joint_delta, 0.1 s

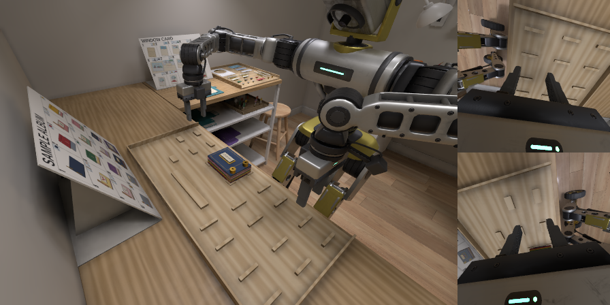R joints 99 70 -98 113 -87 90 -49, 393 -314 116, 0 0 -100, -100 -3 0, 50. L joints 107 49 -107 119 -82 81 -20, 376 175 116, 0 0 -100, 100 3 0, 50. Torso joints 354. Base. Camera 726 324 472, -49 -64 -59, -80 60 2

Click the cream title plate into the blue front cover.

done
